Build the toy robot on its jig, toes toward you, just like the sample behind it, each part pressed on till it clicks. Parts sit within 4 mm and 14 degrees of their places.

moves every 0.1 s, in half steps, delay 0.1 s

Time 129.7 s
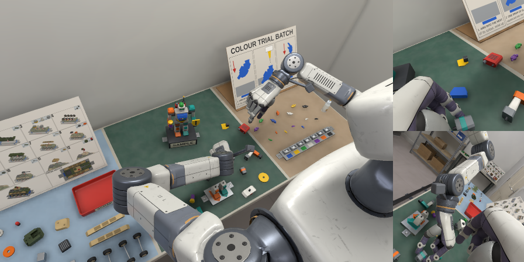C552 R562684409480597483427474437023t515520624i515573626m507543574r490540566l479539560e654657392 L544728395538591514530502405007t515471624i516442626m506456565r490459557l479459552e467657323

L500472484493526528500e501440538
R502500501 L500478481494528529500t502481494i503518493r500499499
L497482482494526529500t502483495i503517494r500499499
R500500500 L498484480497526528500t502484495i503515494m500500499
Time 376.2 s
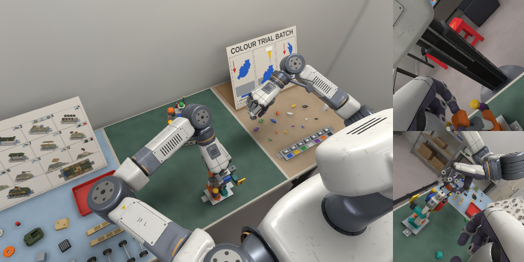C552 R563684409480597483427474437008t518531606i518563608m507543574r490540566l478539560e653671397 L524698358514599508449500586010t518471607i519436608m506456563r490457556l478458551e454664318

L500524500
L498512499
L500504500
hold
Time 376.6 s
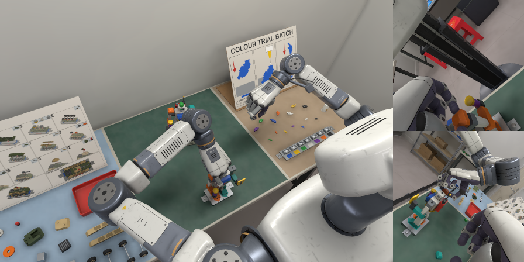C552 R562684409480597483427474437008t518531606i518563608m507543574r490540566l478539560e653671397 L524702358515599509449500586010t519471607i519437608m506456563r490457556l478458551e455665318

hold
L502502501503506499500
L503502499503510499500
L503504499
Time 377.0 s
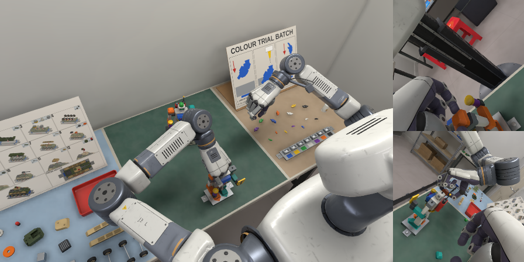C552 R562684409480597483427474437008t518531606i518563608m507543574r490540566l478539560e653671397 L524702358515598509451499587010t519471607i519437608m506456563r490457556l478458551e455665318

hold
L500506500
L500506500
L500506500
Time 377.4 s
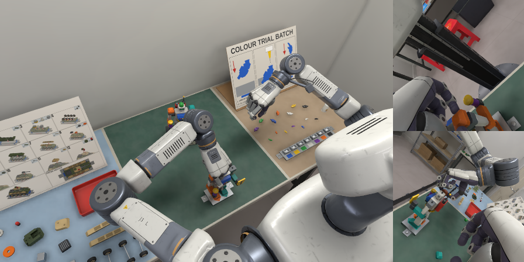C552 R562684409480597483427474437008t518531606i518563608m507543574r490540566l478539560e653671397 L524703358515598509453499588010t519471607i519437608m506456563r490457556l478458551e456666318

L500506500
hold
hold
hold
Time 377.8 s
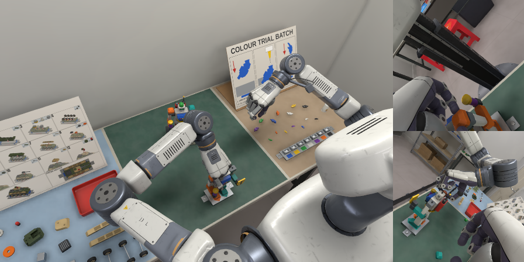C552 R562684409480597483427474437008t518531606i518563608m507544574r490540566l478539560e653671397 L524704358515598509453499588010t519471607i519437608m506456563r490457556l478458551e456666318

L500504500
L500508500
L500510500
L500510500
hold
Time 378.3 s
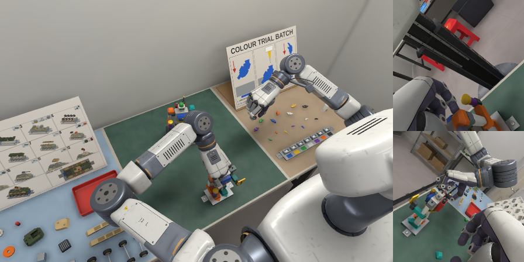C552 R562684409480597483427474437008t518531606i518563608m507544574r490540566l478539560e653671397 L524704358515598509453499588010t519471606i519436608m506456563r490457556l478458551e456666318

hold
L502506501
L502502501
L500498500
L500494500
hold
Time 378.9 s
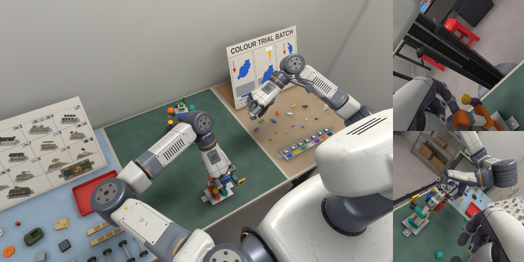C552 R562684409480597483427474437008t518531606i518563608m507543574r490540566l478539560e653671397 L524704358515598509453499588010t519471606i519436608m506456563r490457556l478458551e456666318

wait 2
L500498500t500494497i500506497
L500500500t500500499i500501500
Lt500502500i500498500
Lt500505500i500496500
Lt499509501i499491499m500501503r500501502l500501501
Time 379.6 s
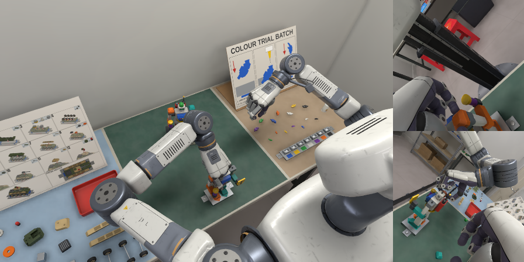C552 R562684409480597483427474437008t518531606i518563608m507544574r490540566l478539560e653671397 L524704358515598509453499588011t519472607i518436609m506456563r490457556l478458551e456666318

Lt498506500m500500506r501503503l501502505
Lt498502499i499496499m500501507r500502506l500501503
Rt500499500i500501500 Lm500500506r500501504l501502504
R497504498t498488501i498513500 L500492500m500500505l501502503
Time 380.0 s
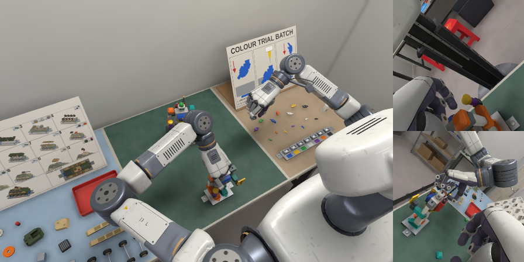C552 R562684409480597483427474437008t518531606i518563608m507544574r490540566l478539560e653671397 L524704358515598509453499588022t517479607i518427608m506456569r490460559l478460555e456666318

R489512496503496499500t498488501 L498480499r500500502
R476524493508492498500t499490501 L495462497m500500502r500500502l500500502
R464532490510490499500t500496499 L490444497m500500501r500500502
R454542487510488499500 L478440501497490501500r500500502l500500501
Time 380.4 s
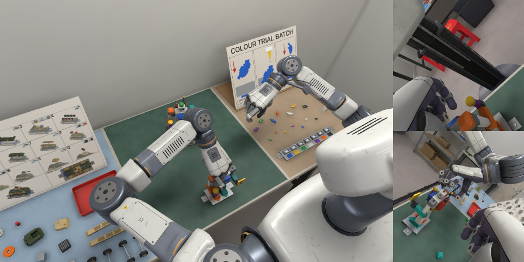C552 R560687408482597485428476434025t516519607i516575608m507544574r490540566l478539560e651672398 L524699358515598509453499588021t517478606i517428607m506456573r490460563l479462558e455664319

R445554484511486497500 L465446507493474500500r500500502l501500501e479468485
R435562480514484496500 L453460512491464499500r500500502e470474468
R429568479515484497500 L449472512492462498500
R429570479514484499500 L450484510492462498500
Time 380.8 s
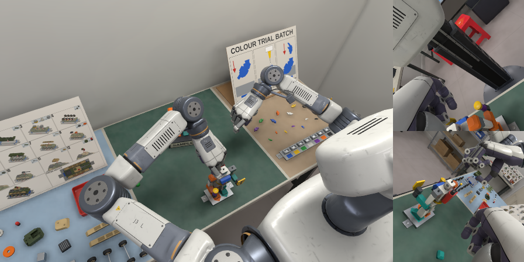C552 R549698405485598491435483426027t517518606i516576608m507544574r490540566l478539560e640677399 L517688359514599508439502580021t517478606i517428607m506456574r490460565l479462559e451658315

R430572477516482500500 L450488510492462498500
R433572479516482500500e438520498 L450492510492462498500
R435570480513484501500e442518496 L449494507492462498500
R445566484513486501500 L450496505490462497500
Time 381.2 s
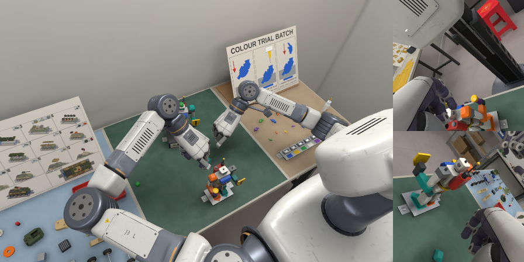C552 R534713401486599500446493416027t517518606i516576608m507544574r490540566l478539560e626683399 L506685361514599506420508559021t517478606i517428607m506456574r490460566l479461559e446657307

R455560485511488502500 L451496504491462495500
R469554489509490501500 L451496501493462496500
R482548494506494501500 L451498501494462494500e481490449
R492538498503496502500 L453498500494462494500e484494449
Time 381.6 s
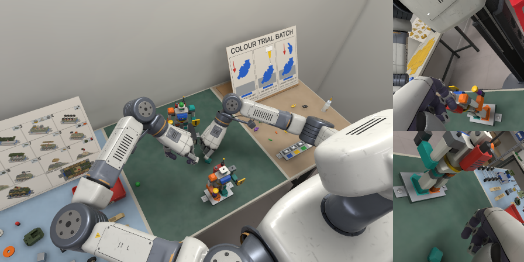C552 R523727398485599507454499411027t517518606i516576608m507544574r490540566l478539560e616686397 L496684362515599504407513533021t517478606i517428607m506456574r490460566l479461559e442657297

R497528498 L454498499494462494500e486494450
R498516499 L455498497494462494500
L456500495497462494500
L460500493497462494500
